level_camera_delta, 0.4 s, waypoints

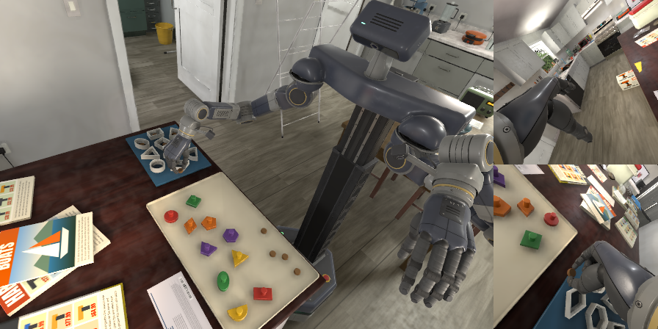R -170 753 776, 5 100 5, -66 7 -75, 8, tips 15 29 124, 15 62 126, 6 43 72, -10 40 64, -21 39 58. L 319 412 227, -22 91 -36, 47 42 78, 96, tips 15 12 123, 21 -106 124, 4 -106 125, -13 -107 122, -28 -104 102. Base. Camera 821, 8 67 74, 99 -12 0

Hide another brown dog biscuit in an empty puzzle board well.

R393502586502521498492t500503500i500498500m500500500r500500500l500500500 L500500500 B500500500
